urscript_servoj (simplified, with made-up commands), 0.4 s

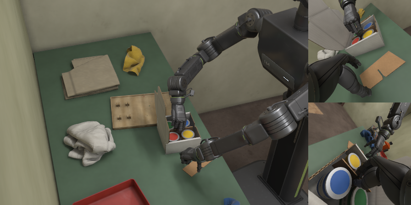R joints 19 40 -35 100 66 -58 -54, 478 -155 57, 20 0 -98, 22 97 4, 10, tips 12 28 105, 20 51 105, 5 50 106, -9 35 52, -19 34 47. L joints 88 16 -139 77 -15 12 104, 522 32 40, 0 0 -100, -27 96 0, 66, tips 12 0 105, 20 -79 106, 5 -78 106, -8 -34 55, -18 -33 50. Torso joints 802. Base. Camera 1160 945 1371, -34 -66 -67, -89 46 0
right: servoj([0.3349, 0.6925, -0.6105, 1.7394, 1.1507, -1.0114, -0.9425])
right: rq_move(224)
right: set_thumb([0.012, 0.028, 0.105])
right: set_index([0.020, 0.051, 0.105])
right: set_middle([0.005, 0.050, 0.106])
right: set_ring([-0.009, 0.035, 0.052])
right: set_little([-0.019, 0.034, 0.047])
left: servoj([1.5400, 0.2806, -2.4291, 1.3374, -0.2660, 0.2178, 1.8091])
left: rq_move(47)
left: set_thumb([0.012, 0.000, 0.105])
left: set_index([0.020, -0.079, 0.106])
left: set_middle([0.005, -0.078, 0.106])
left: set_ring([-0.008, -0.034, 0.055])
left: set_little([-0.018, -0.033, 0.050])
set_torso([0.802])
set_base([0.000, 0.000, 0.0000])

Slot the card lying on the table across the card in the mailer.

right: servoj([0.3686, 0.7271, -0.5891, 1.8266, 1.1618, -1.0775, -0.8645])
right: rq_move(225)
right: set_index([0.020, 0.050, 0.105])
right: set_ring([-0.009, 0.035, 0.055])
right: set_little([-0.018, 0.034, 0.048])
left: servoj([1.5395, 0.2815, -2.4282, 1.3378, -0.2664, 0.2172, 1.8082])
left: rq_move(48)
left: set_index([0.020, -0.078, 0.106])
